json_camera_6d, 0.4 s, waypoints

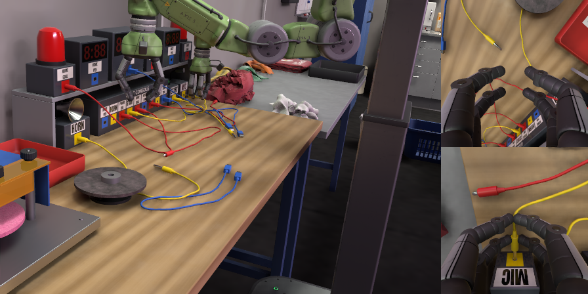R -83 -195 1899, -9 94 32, -35 27 -89, 0, tips 19 -8 145, 18 6 144, -18 11 146, -18 -11 146. L -193 -126 1191, -10 94 32, -99 -4 -17, 27, tips 19 22 147, 18 -21 146, -18 -21 146, -18 21 146. Base. Camera 461, 9 -94 -32
{"right": {"position": [-0.083, -0.195, 1.899], "rotation": [0.932, 0.192, -0.307, -0.352, 0.275, -0.895], "gripper": 0.000, "thumb": [0.019, -0.008, 0.145], "index": [0.018, 0.006, 0.144], "middle": [-0.018, 0.011, 0.146], "ring": [-0.018, -0.011, 0.146]}, "left": {"position": [-0.193, -0.126, 1.191], "rotation": [0.143, 0.334, -0.932, -0.985, -0.043, -0.167], "gripper": 0.027, "thumb": [0.019, 0.022, 0.147], "index": [0.018, -0.021, 0.146], "middle": [-0.018, -0.021, 0.146], "ring": [-0.018, 0.021, 0.146]}, "base": [0.000, 0.000, 0.000]}

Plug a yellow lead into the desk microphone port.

{"right": {"position": [-0.087, -0.196, 1.900], "rotation": [0.925, 0.241, -0.293, -0.354, 0.274, -0.894], "gripper": 0.000, "thumb": [0.019, 0.001, 0.141], "index": [0.018, -0.006, 0.139], "middle": [-0.018, -0.005, 0.138], "ring": [-0.018, 0.007, 0.138]}, "left": {"position": [-0.193, -0.126, 1.191], "rotation": [0.151, 0.335, -0.930, -0.984, -0.037, -0.173], "gripper": 0.027, "thumb": [0.019, 0.022, 0.146], "index": [0.018, -0.022, 0.147], "middle": [-0.018, -0.021, 0.146], "ring": [-0.018, 0.022, 0.146]}, "base": [0.001, 0.000, 0.001]}
